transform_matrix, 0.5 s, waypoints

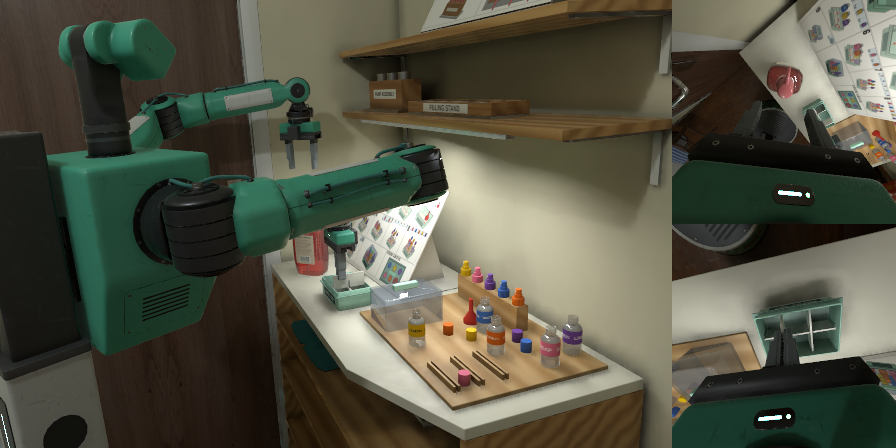R 585 6 880, -1 0 -100, 45 89 -1, 2. L 699 253 1128, 1 -1 -100, 33 -94 1, 64. Base. Camera -316 -936 1347, 67 70 -25, 71 -70 -6
right matrix: -0.894 0.447 -0.006 0.585 0.447 0.894 -0.005 0.006 0.003 -0.007 -1.000 0.880; gripper: 0.002
left matrix: 0.943 0.333 0.006 0.699 0.333 -0.943 -0.007 0.253 0.003 0.008 -1.000 1.128; gripper: 0.064
base: 0.000 0.000 0.000

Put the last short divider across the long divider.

right matrix: -0.896 0.445 -0.006 0.585 0.445 0.896 -0.005 0.006 0.003 -0.007 -1.000 0.872; gripper: 0.000
left matrix: 0.943 0.334 0.001 0.699 0.334 -0.943 -0.003 0.253 0.000 0.003 -1.000 1.128
base: 0.000 0.000 0.001
